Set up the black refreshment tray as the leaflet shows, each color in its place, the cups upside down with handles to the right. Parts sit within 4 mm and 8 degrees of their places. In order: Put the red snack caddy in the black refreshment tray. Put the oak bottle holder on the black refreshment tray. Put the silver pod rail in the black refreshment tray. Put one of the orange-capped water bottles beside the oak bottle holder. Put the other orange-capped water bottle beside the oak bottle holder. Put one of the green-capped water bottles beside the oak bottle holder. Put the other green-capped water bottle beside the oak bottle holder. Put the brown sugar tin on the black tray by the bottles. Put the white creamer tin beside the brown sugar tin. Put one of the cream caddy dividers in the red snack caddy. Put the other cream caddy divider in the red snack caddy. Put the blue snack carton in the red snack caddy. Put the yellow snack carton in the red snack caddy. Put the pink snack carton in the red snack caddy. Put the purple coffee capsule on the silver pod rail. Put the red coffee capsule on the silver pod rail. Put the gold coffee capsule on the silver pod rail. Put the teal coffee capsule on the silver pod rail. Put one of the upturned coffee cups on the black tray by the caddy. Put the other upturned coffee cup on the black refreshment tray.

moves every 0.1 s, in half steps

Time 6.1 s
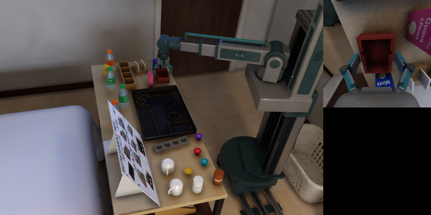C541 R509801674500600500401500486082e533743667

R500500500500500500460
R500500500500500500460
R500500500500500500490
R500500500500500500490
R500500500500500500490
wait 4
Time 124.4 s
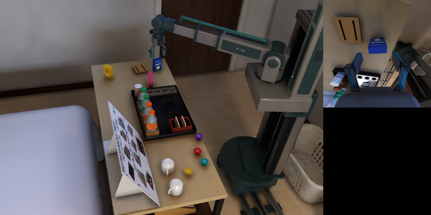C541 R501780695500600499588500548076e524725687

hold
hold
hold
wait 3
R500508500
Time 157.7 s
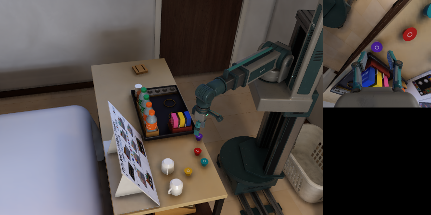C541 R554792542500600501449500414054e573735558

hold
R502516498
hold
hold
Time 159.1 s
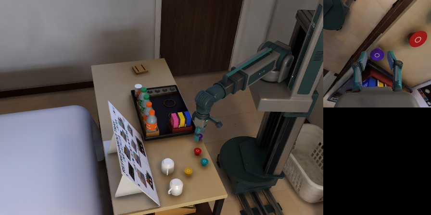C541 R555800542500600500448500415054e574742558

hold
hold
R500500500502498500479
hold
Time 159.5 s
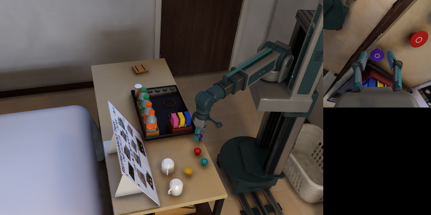C541 R555800542500600500448500415051e574742558

hold
R500500498500500500500
hold
hold
R500500500
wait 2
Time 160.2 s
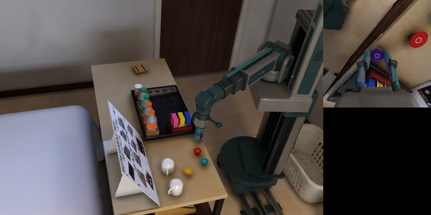C541 R555800542500600500448500414036e574742558

R500480502
R497456504
R497418510
R493390517
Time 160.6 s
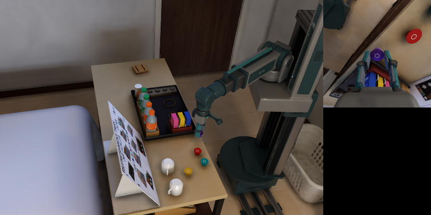C541 R555793543500600500448500414036e574738559

R489372535
R482370556
R474384583
R467404604
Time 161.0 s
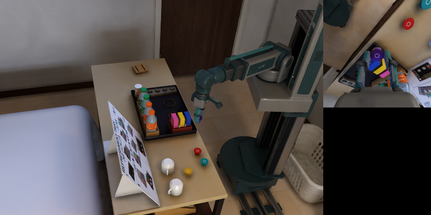C541 R552774551500600500448500414036e572722565

R460432624
R456454635
R455478643
R455494645
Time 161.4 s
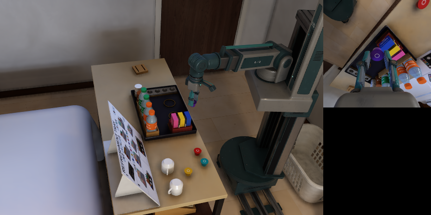C541 R545766571500600500448500414036e567715581

R455508647
R453518647
R453528645
R453536643
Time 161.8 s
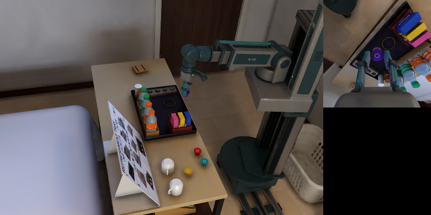C541 R539768591500600500448500414036e562716599

R456542641
R456546641
R456548639
R456554637
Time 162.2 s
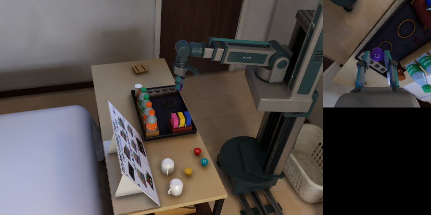C541 R532775613500600500448500414036e556722617

R457558633
R460566626
R467570602
R477572576
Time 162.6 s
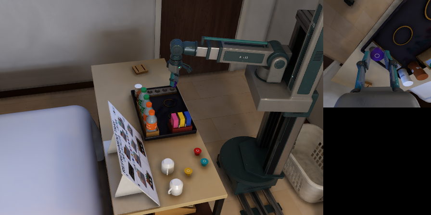C541 R524786634500600500448500414036e550729632

R488558545
R493542521
hold
R500510502500500500500
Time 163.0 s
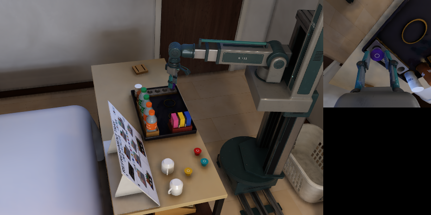C541 R523792638500600500448500414036e548736637

hold
hold
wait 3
R500504502
R500508502
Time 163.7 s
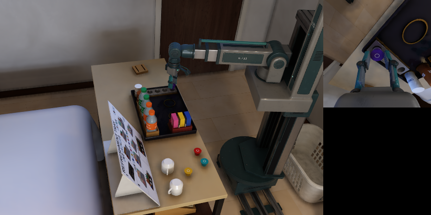C541 R523793638500600500448500414036e548736637

R500514502
R500516500
R500518500
R500518500
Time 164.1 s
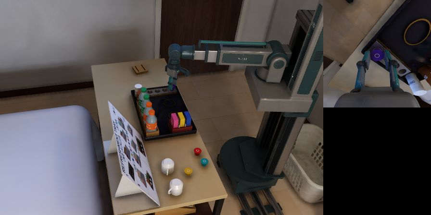C541 R523795638500600500448500414036e548738637

R500516500
R500512500
R500508500
hold
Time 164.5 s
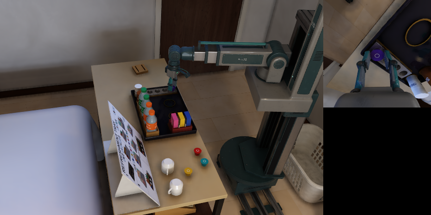C541 R523797638500600500448500414036e548740637

hold
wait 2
R500502500500500500511
hold
hold
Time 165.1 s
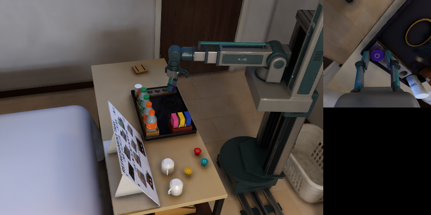C541 R523798638500600500448500414046e548740637

hold
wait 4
R500480498500500500506
R501460492
R507436465
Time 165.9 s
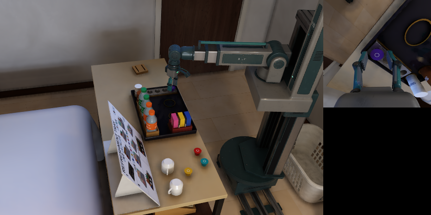C541 R523795638500600500448500414053e548738637

R516424432
R523428398
R528438375
R532454363
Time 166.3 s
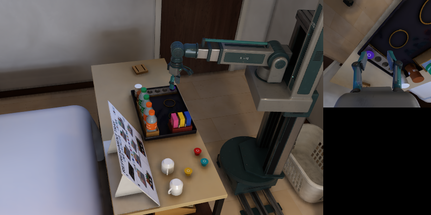C541 R526784625500600500448500414053e551729626

R533464355
R533472353
R533476353
R533480351
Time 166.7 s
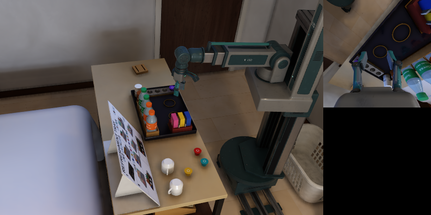C541 R531780606500600501448501414053e556725608

R533480351
R533482351
R533484351
R531488351
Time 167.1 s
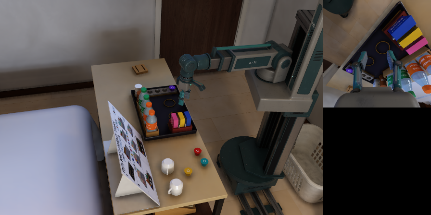C541 R537776580500600501448501414053e560723589

R532492349
R532496349
R534500349
R533506351
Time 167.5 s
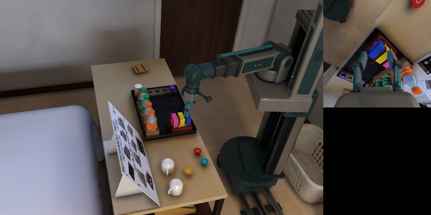C541 R541775560500600501448501414053e563722570

R533514351
R533526353
R532538357
R529556367
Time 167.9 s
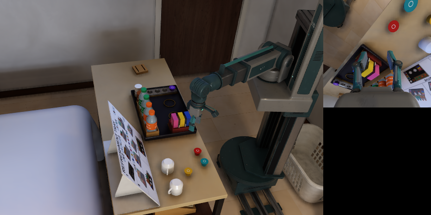C541 R547778534500600501448501415053e566724550

R527574383
R518584414
R514582443
R506564471
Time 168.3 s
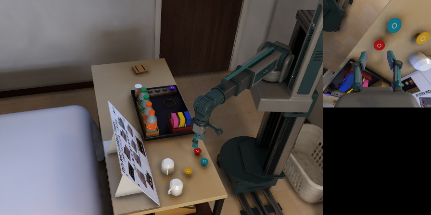C541 R550790518500600501448501415053e568734536

R504544486
hold
hold
hold
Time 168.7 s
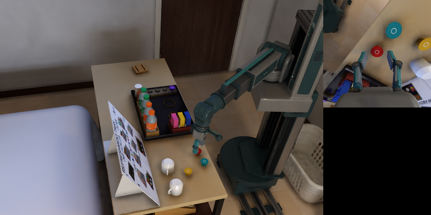C541 R551796517500600500448500414053e568738535

hold
R500500500
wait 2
R500508500
R500514502
R500522502
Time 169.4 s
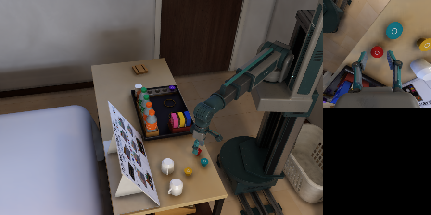C541 R551797517500600500448500414053e568739535

R500524502
R500522500
R500516500
hold
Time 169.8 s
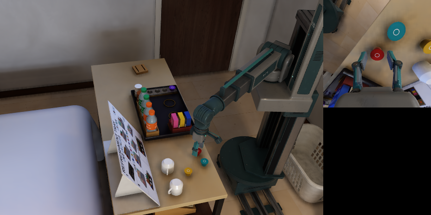C541 R551800517500600500448500414053e568742535

hold
hold
R500500500500500500480
hold
hold
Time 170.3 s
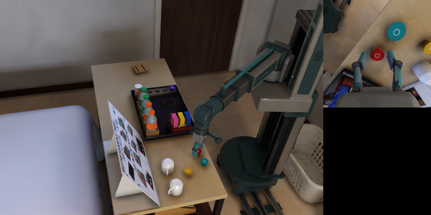C541 R551800517500600500448500414050e568742535

hold
hold
hold
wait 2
R500482500
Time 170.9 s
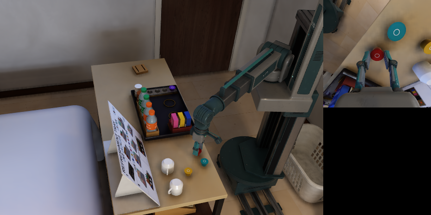C541 R551800517500600500448500414036e568742535

R497460504
R496424514
R492398527500498500500
R485386548500496500500
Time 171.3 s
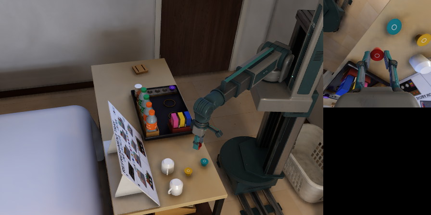C541 R550789519500600500449500414036e568735537

R478388572500494500500
R468404596500494500500
R464422614500492500500
R460442628500492500500
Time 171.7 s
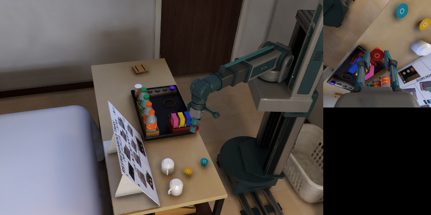C541 R545774533500600499452500412036e565721548

R458460635500492500500
R456474639502492500500
R456484641502492500500
R456494641502490500500
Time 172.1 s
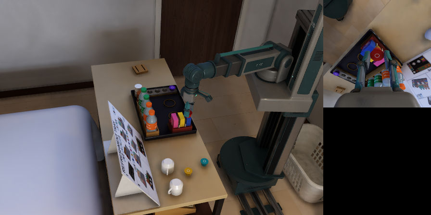C541 R539770552500600499455500411036e560717566

R456502641502490500500
R456508641502490500500
R456512641502492500500
R456516641500492500500
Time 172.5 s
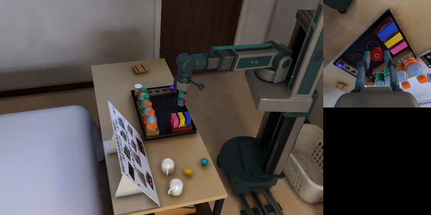C541 R532770574500600500460500408036e555718584

R456520641500492500500
R456524641500492500500
R456526639502490500500
R456528639502490500500
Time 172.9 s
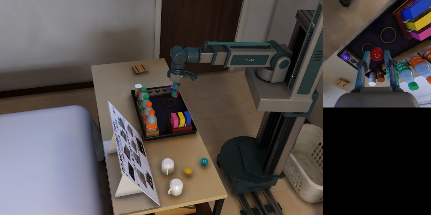C541 R524774598501600499465499406036e549720602

R456530639502490500500
R456534637502492500500
R456538635502492500500
R459548630502492502500
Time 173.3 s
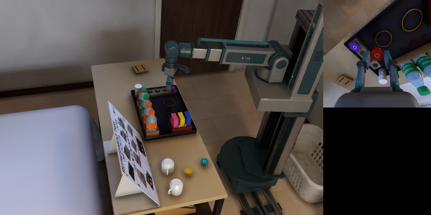C541 R518779617501600499469500405036e543724620

R463558620
R470566595502494500500
R479566566
R489552537
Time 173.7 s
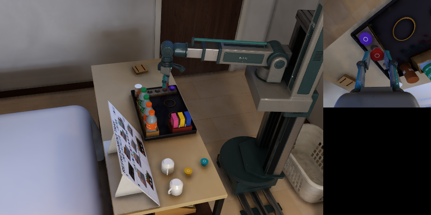C541 R513789634501600500472500404036e538732633

R495536518
R499518508
R500510502500500502500
hold
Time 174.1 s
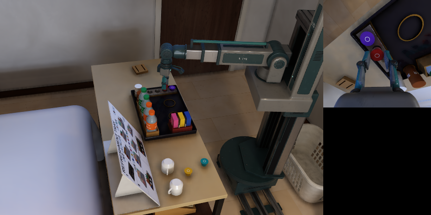C541 R512793635500600500472500404036e537736635

R500502500
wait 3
R500502500
R500506500
R500512500
